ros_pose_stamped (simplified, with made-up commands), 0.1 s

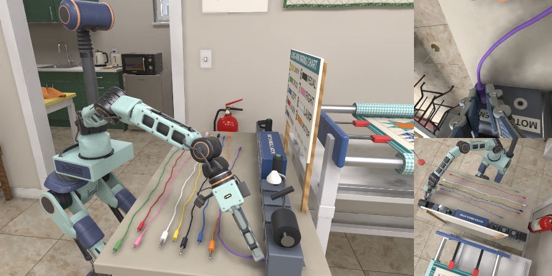R 816 -292 49, 57 -23 -79, -25 87 -43, 11. Base. Camera 919 -837 548, -37 86 -35, 92 39 0
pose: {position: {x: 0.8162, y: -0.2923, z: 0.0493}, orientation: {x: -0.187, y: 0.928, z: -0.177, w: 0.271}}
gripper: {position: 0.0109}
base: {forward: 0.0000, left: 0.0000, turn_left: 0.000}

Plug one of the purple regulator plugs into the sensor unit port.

pose: {position: {x: 0.8267, y: -0.2868, z: 0.0512}, orientation: {x: -0.188, y: 0.924, z: -0.175, w: 0.283}}
gripper: {position: 0.0000}
